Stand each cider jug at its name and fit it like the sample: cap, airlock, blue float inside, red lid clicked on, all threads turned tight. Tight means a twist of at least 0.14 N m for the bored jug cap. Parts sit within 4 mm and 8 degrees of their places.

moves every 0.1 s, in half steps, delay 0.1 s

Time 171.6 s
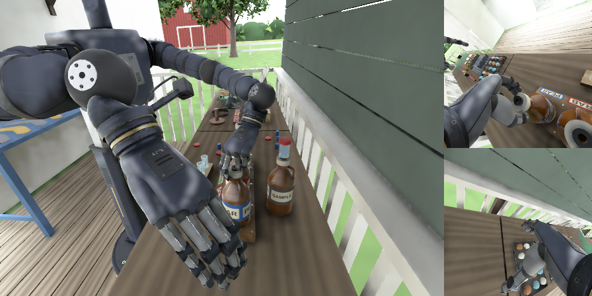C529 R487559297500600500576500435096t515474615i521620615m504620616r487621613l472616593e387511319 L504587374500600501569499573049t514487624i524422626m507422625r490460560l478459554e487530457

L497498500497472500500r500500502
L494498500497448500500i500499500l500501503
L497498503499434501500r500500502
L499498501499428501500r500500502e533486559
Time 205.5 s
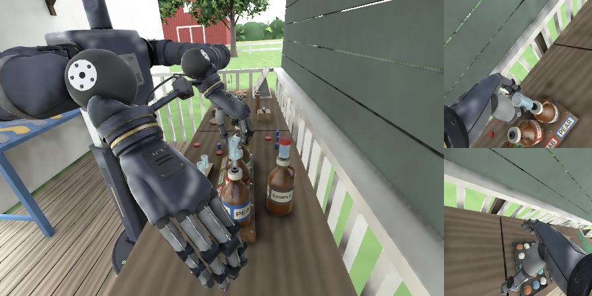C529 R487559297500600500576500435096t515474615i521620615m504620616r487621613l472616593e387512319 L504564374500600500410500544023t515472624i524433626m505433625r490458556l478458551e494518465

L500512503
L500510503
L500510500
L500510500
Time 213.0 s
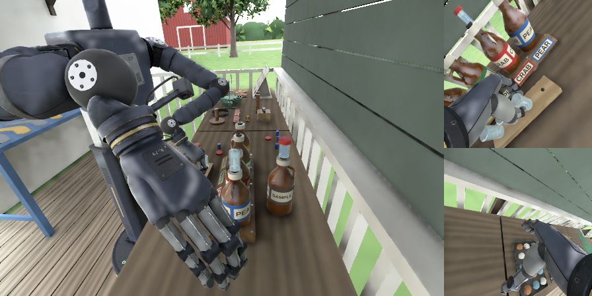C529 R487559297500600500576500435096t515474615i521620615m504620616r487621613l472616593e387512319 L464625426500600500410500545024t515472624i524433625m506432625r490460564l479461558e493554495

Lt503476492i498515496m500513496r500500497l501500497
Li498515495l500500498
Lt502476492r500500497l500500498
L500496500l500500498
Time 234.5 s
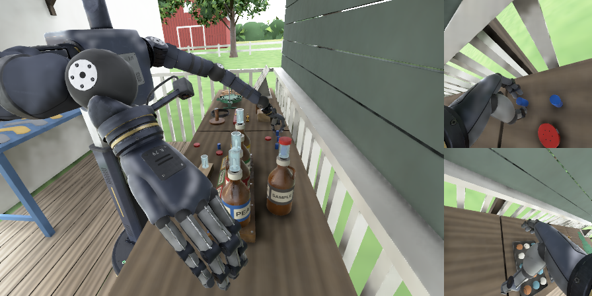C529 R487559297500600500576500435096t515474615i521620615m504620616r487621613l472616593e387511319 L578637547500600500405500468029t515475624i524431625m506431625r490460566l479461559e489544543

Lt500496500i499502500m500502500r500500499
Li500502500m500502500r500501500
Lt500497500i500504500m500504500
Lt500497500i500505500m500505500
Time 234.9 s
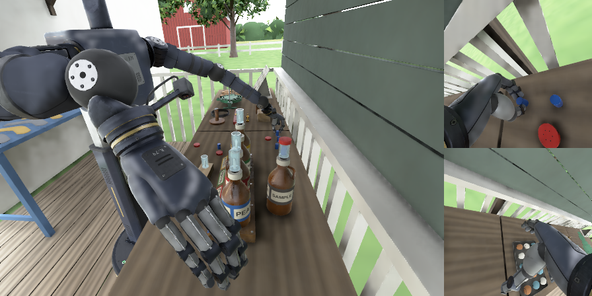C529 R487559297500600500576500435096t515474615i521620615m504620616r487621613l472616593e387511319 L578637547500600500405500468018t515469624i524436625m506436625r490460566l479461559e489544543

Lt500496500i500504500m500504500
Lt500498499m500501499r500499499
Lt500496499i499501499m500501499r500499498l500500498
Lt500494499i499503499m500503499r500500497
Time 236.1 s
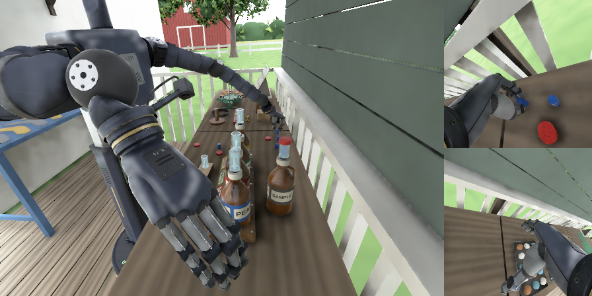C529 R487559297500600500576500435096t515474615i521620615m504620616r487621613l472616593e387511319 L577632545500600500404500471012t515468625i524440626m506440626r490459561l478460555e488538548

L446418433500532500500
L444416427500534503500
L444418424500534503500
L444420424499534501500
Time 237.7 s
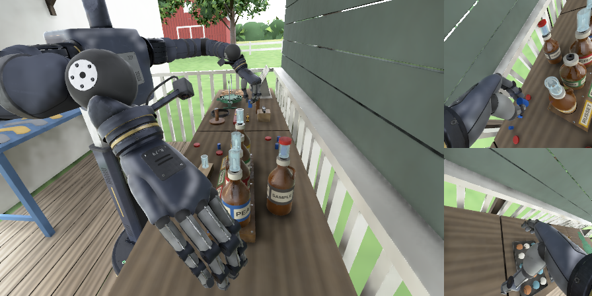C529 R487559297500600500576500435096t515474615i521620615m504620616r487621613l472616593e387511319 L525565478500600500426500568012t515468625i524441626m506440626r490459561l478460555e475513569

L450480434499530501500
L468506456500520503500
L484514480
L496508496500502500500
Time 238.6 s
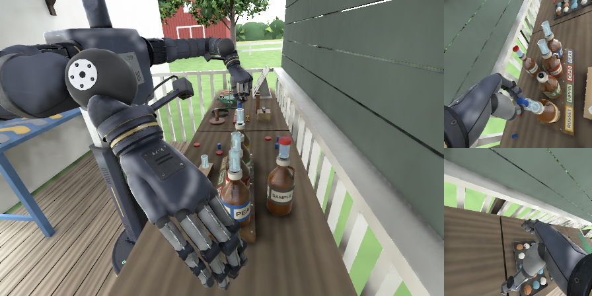C529 R487559297500600500576500435096t515474615i521620615m504620616r487621613l472616593e387511319 L514561463500600500445500583012t515468625i524441626m506440626r490459561l478460555e482513562

L500510500
L501520499
L501522499e503494500
L500522500
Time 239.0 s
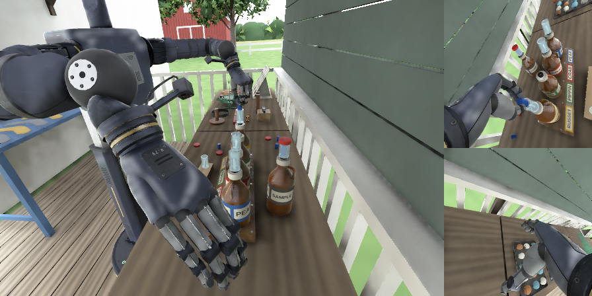C529 R487559297500600500576500435096t515474615i521620615m504620616r487621613l472616593e387511319 L514563463500600500445500583012t515468625i524441626m506440626r490459561l478460555e482513562

L500520500
L500516500
L499508501
Lt500496499i500502500m500502499
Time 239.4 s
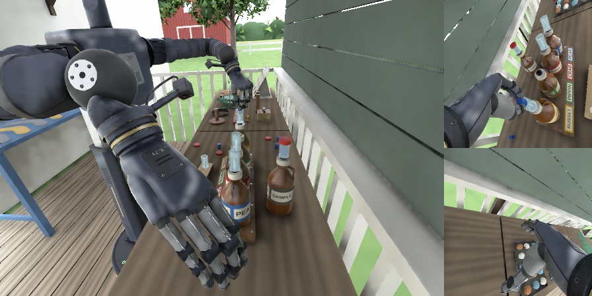C529 R487559297500600500576500435096t515474615i521620615m504620616r487621613l472616593e387511319 L514567463500600500445500583012t515468625i524441626m506440626r490459561l478460555e483513561

L500500500t500499500i500501500m500501500
Lt500501500i500499500m500499500
Lt500502500i500498500m500498500
Lt500503500i500496500m500496500
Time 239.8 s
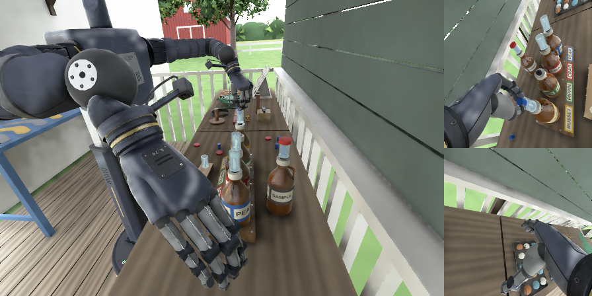C529 R487559297500600500576500435096t515474615i521620615m504620616r487621613l472616593e387511319 L514567463500600500445500583014t515469625i524440626m506439626r490459561l478460555e482513561

Lt500504500i500496500m500496500
Lt500502500r500500501l500500501
Lr500500502l500501502
Ll501501503
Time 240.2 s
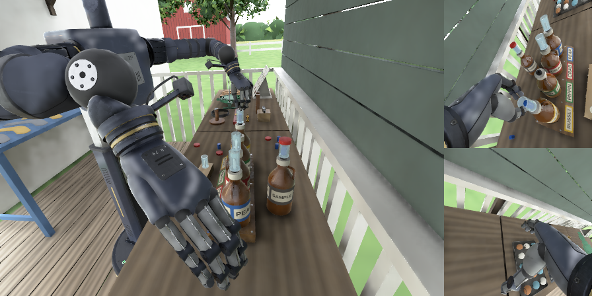C529 R487559297500600500576500435096t515474615i521620615m504620616r487621613l472616593e387511319 L514567463500600500445500583021t515472625i524436626m506435626r490459561l478460555e482513561

Lt500499500r500500502l501501503
Lr500500502
Ll500500502
Lm500500499r500500502l500500501
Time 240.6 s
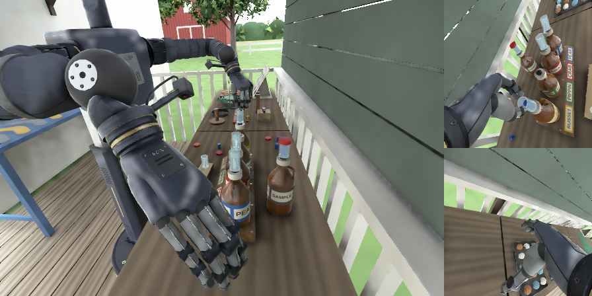C529 R487559297500600500576500435096t515474615i521620615m504620616r487621613l472616593e387511319 L514567463500600500445500583021t515471625i524435626m506435626r490459564l479461559e482513561

hold
Lr500501501
hold
L504494504499498501500
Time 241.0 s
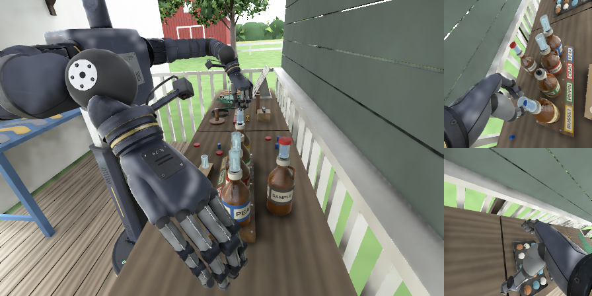C529 R487559297500600500576500435096t515474615i521620615m504620616r487621613l472616593e387511319 L514567463500600500445500583021t515471625i524435626m506435625r490460566l479461559e482513561

L515478516499492501500
L531478534500482500500t500504499i500496499m500496500
L551504556501468499500
L568534571500458500500t500503500
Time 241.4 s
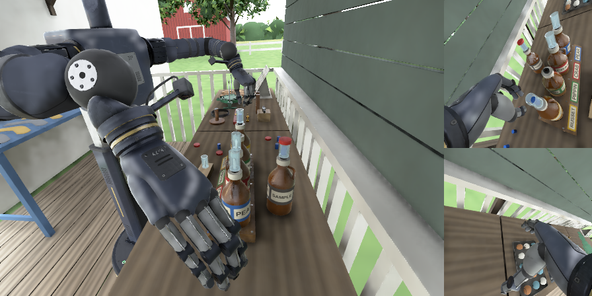C529 R487559297500600500576500435096t515474615i521620615m504620616r487621613l472616593e387511319 L519564468500600500436500577024t515473624i524434625m506433625r490460566l479461559e480512563

L572552575500456500500
L571560574500456500500
L568564571500458500500
L566566569501460499500
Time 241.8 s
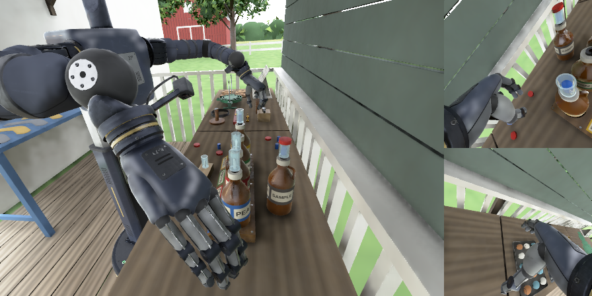C529 R487559297500600500576500435096t515474615i521620615m504620616r487621613l472616593e387511319 L535576485499600500414499552028t515475625i524431625m506431625r490460566l479461559e476515567

L565568568501460499500e506512495
L564570566499460499500e512510489
L564570566499460499500
L562572565501460499500
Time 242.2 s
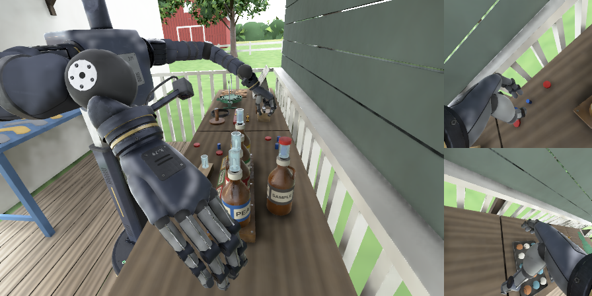C529 R487559297500600500576500435096t515474615i521620615m504620616r487621613l472616593e387511319 L550591500499600499403500523028t515475625i524431625m506431625r490460566l479461559e477518566

L561576563501462499500
L560578562501464499500
L560580562500464500500
L558582558500464500500
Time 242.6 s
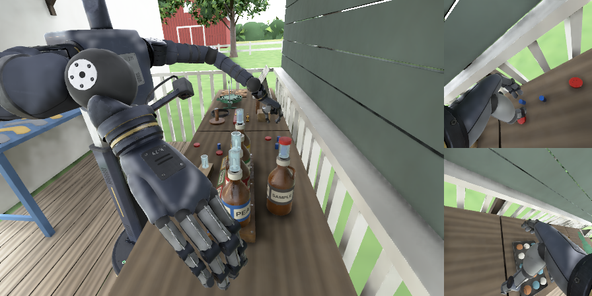C529 R487559297500600500576500435096t515474615i521620615m504620616r487621613l472616593e387511319 L563608514500600500400499494028t515475625i524431625m506431625r490460566l479461559e482524561

L554582553501466499500
L545576546501472499500e528542445
L530562530501480499500
L516542515501488499500
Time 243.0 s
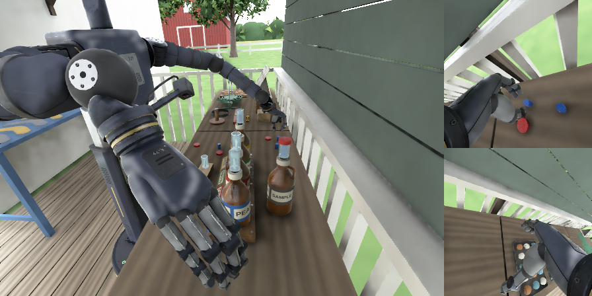C529 R487559297500600500576500435096t515474615i521620615m504620616r487621613l472616593e387511319 L574626526499600500404499471028t515475625i524431625m506431625r490460566l479461559e488533550

L507522505
hold
L499500499
hold
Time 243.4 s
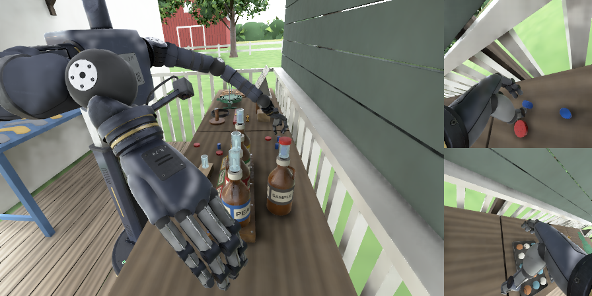C529 R487559297500600500576500435096t515474615i521620615m504620616r487621613l472616593e387511319 L576630527500600500405500468028t515475625i524431625m506431625r490460566l479461559e490537545

hold
L499516501
L497532500
L497534500
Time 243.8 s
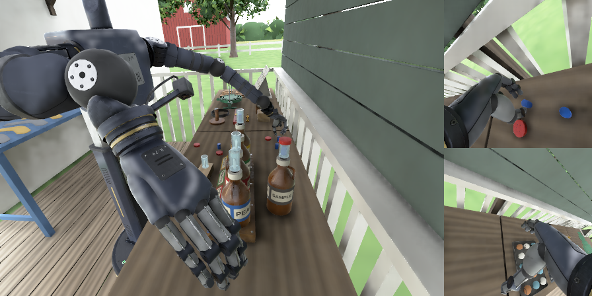C529 R487559297500600500576500435096t515474615i521620615m504620616r487621613l472616593e387511319 L575632527500600500405500468028t515475625i524431625m506431625r490460566l479461559e490538544

L500528500
L500516500
hold
hold
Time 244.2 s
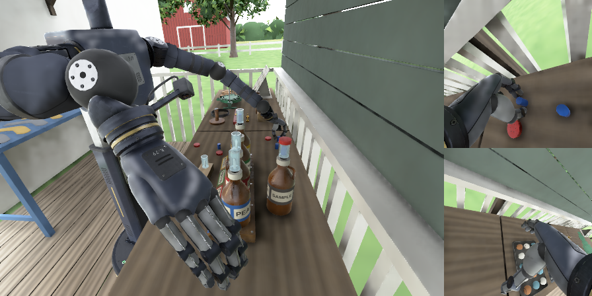C529 R487559297500600500576500435096t515474615i521620615m504620616r487621613l472616593e387511319 L575637527500600500405500468028t515475625i524431625m506431625r490460566l479461559e490542541

Lt500495500i500503501m500504501
Lt500494500i500510501m500511501
Lt500494500i500510500m500507500
Lt500495500m500506499
Lt500495500
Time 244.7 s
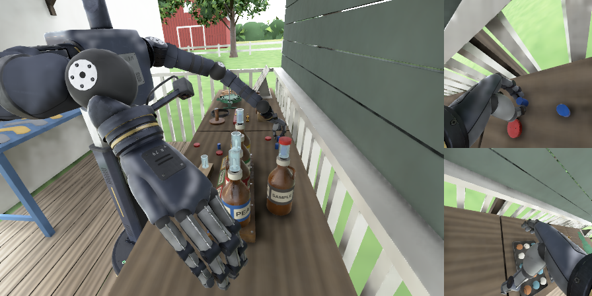C529 R487559297500600500576500435096t515474615i521620615m504620616r487621613l472616593e387511319 L575637527500600500405500468015t515470625i524439626m506439626r490460566l479461559e490542541

Lt501496499i499503499m500503499r500500499l500500499
Lr500500498l500500498
Lt501495498i499505499m500505499r500500497l500500497
Lr500500497
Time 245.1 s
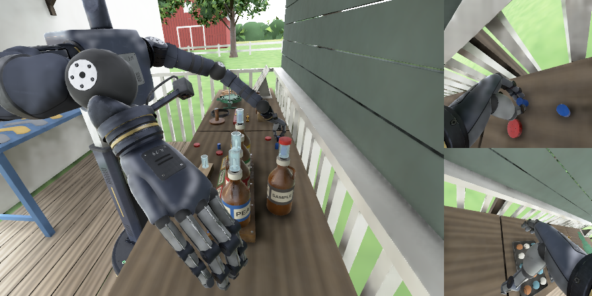C529 R487559297500600500576500435096t515474615i521620615m504620616r487621613l472616593e387511319 L575637527500600500405500468012t515468625i524441626m507440625r490460565l479461559e490542541

Lm500503499l501499498
hold
L499496499i500503499r499499499l500499499
L493478487500504500500
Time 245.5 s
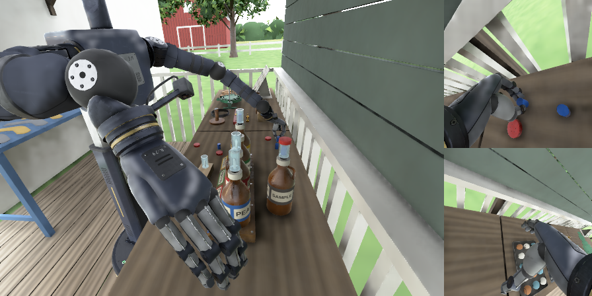C529 R487559297500600500576500435096t515474615i521620615m504620616r487621613l472616593e387511319 L575637527500600500405500468012t515469624i524442626m507442625r491460562l479460556e490542541

L486458470500506500500
L471444442500512500500
L461434419500516500500e496458531
L456432408499518501500e501458521
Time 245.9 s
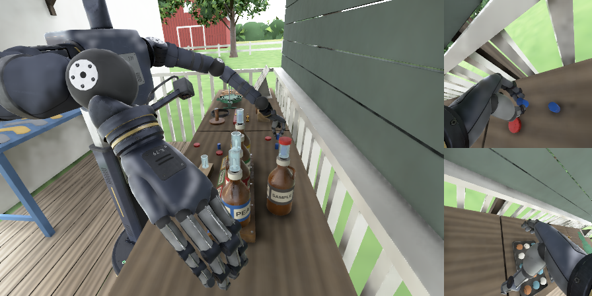C529 R487559297500600500576500435096t515474615i521620615m504620616r487621613l472616593e387511319 L572629520500600500404500473012t515469624i524442626m507441625r490459561l478460555e489537547

L454432403499518501500
L454434403500520500500
L456436402500520500500
L454438403499520501500
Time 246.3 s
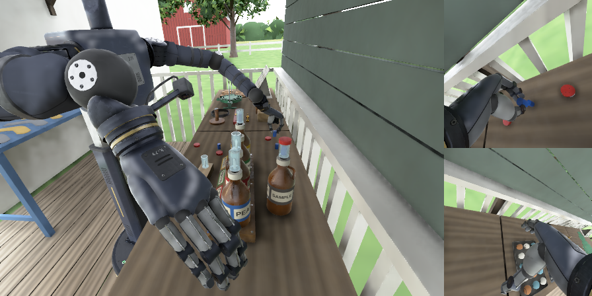C529 R487559297500600500576500435096t515474615i521620615m504620616r487621613l472616593e387511319 L562614499501600500401501487012t515469624i524442626m507441625r490459561l478460555e489530550

L453438402499520501500e515480484
L452438400501520501500e521480473
L453440399501520501500e524482464
L455440400499518501500e524484461
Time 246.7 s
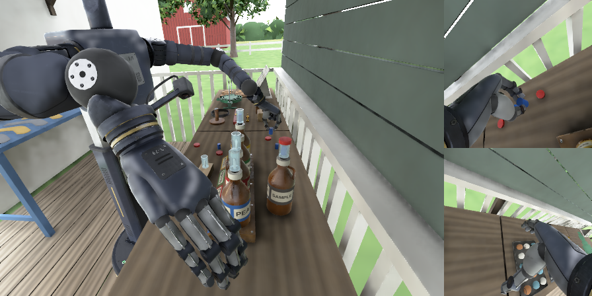C529 R487559297500600500576500435096t515474615i521620615m504620616r487621613l472616593e387511319 L551600477501600500400501502012t515469624i524442626m507441625r490459561l478460555e492526547

L453440402499518501500e524486456
L453442402500520500500e526482449
L453442399500522500500
L453444399500520500500
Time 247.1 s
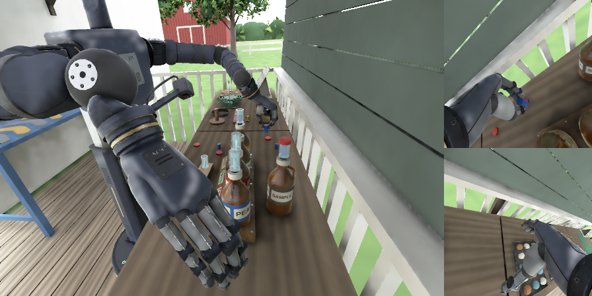C529 R487559297500600500576500435096t515474615i521620615m504620616r487621613l472616593e387511319 L541587455501600500401501517012t515469624i524442626m507441625r490459561l478460555e498522537

L452444398499520501500
L452446398499520501500e521476426
L452446400500520500500
L452448400500520500500
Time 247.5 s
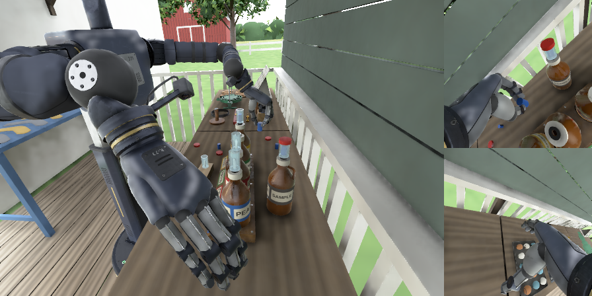C529 R487559297500600500576500435096t515474615i521620615m504620616r487621613l472616593e387512319 L530575432500600499405500532012t515469624i524442626m507441625r490459561l478460555e503518522

L451448396500520500500
L452450395500520500500e504472407
L449454395500522500500
L449458395499522501500
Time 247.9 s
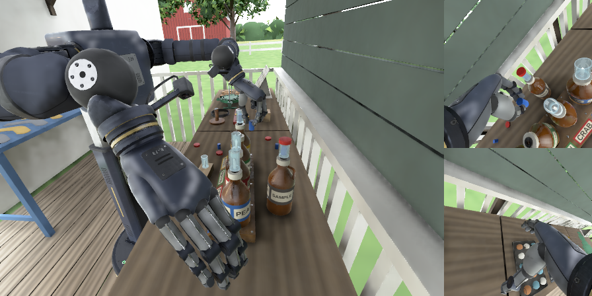C529 R487559297500600500576500435096t515474615i521620615m504620616r487621613l472616593e387512319 L519563409500600500411500546012t515469624i524442626m507441625r490459561l478460555e505513502

L449466395499522501500
L451478393499520499500e477488404
L452492398499520499500e473492411
L465514426499514499500
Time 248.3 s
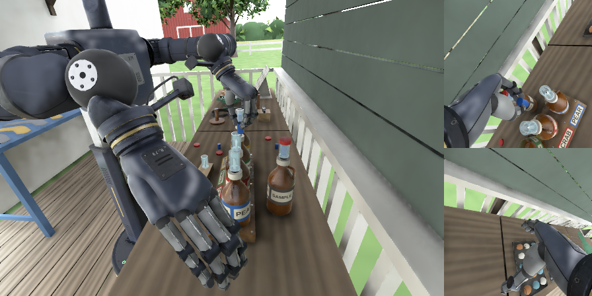C529 R487559297500600500576500435096t515474615i521620615m504620616r487621613l472616593e387511319 L508556385500600500420500560012t515469624i524442626m507441625r490459561l478460555e501509481

L482532460499508499500
L495526486
L500510500
L500502503499500501500
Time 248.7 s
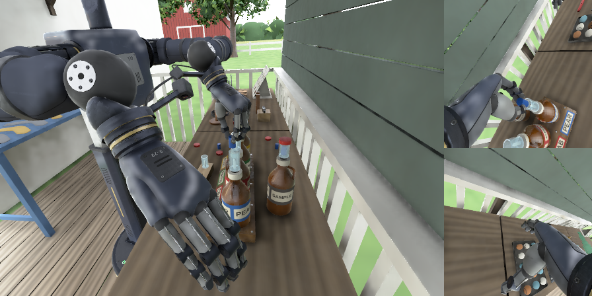C529 R487559297500600500576500435096t515474615i521620615m504620616r487621613l472616593e387511319 L503560374500600500425500566012t515469624i524442626m507441625r490459561l478460555e497512471

hold
hold
hold
hold
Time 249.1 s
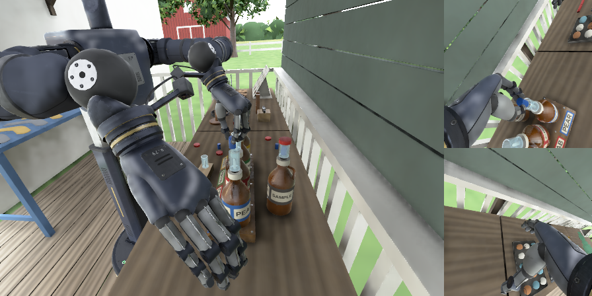C529 R487559297500600500576500435096t515474615i521620615m504620616r487621613l472616593e387511319 L503560374500600499425500566012t515469624i524442626m507441625r490459561l478460555e497512471

hold
hold
L504508499499500501500
L509518498497500503500
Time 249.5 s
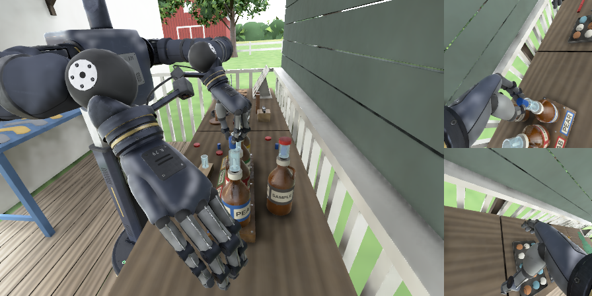C529 R487559297500600500576500435096t515474615i521620615m504620616r487621613l472616593e387511319 L503560374500600499425500566012t515469624i524442626m507441625r490459561l478460555e498512471

L507522499497500503500
L504524502
L501522501
L500518500
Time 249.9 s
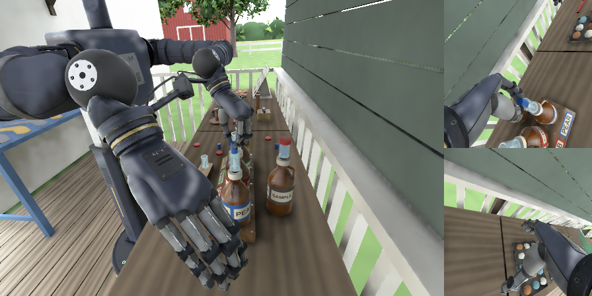C529 R487559297500600500576500435096t515474615i521620615m504620616r487621613l472616593e387511319 L504565374498600498425500566012t515469624i524442626m507441625r490459561l478460555e498515472

hold
Lt501496499i499502499r500500499
Lt500499500i500501500m500501500r500500499
Lt500501500i500499500m500499500r500500501
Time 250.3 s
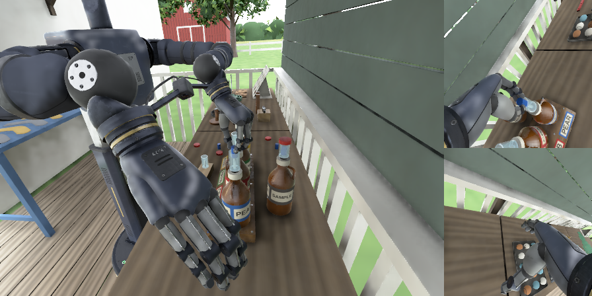C529 R487559297500600500576500435096t515474615i521620615m504620616r487621613l472616593e387511319 L504567374498600498425500566012t515469624i524442626m507441625r490459561l478460555e498517472

Lt500502500i500498500m500498500r500500501
Lt500503500i500496500m500496500
Lt500503500i500496500m500496500
Lt500501500i500495500m500496500r500500501l500500501
